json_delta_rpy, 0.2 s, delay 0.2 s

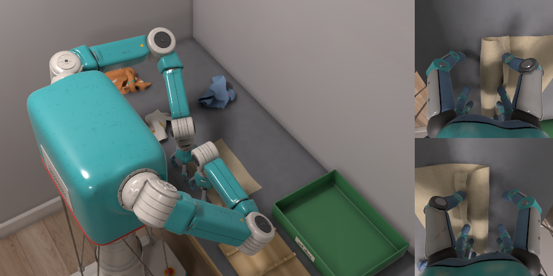R 317 -110 28, 9 3 -100, -68 74 -4, 83, tips 0 -49 123, 49 0 123, 0 48 123, -49 0 123. L 318 11 28, 10 -1 -100, 72 69 6, 83, tips 0 49 123, 49 0 123, 0 -48 123, -49 0 123. Base. Camera -270 -937 1484, 37 53 -76, 83 -55 2

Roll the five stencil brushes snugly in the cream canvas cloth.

{"right": {"position": {"x": 3.9, "y": -0.2, "z": -4.7}, "rotation": {"roll": 0.2, "pitch": 0.7, "yaw": 0.1}, "grip": 0.67}, "left": {"position": {"x": 3.9, "y": -0.2, "z": -4.7}, "rotation": {"roll": -0.2, "pitch": 1.1, "yaw": 0.0}, "grip": 0.67}}
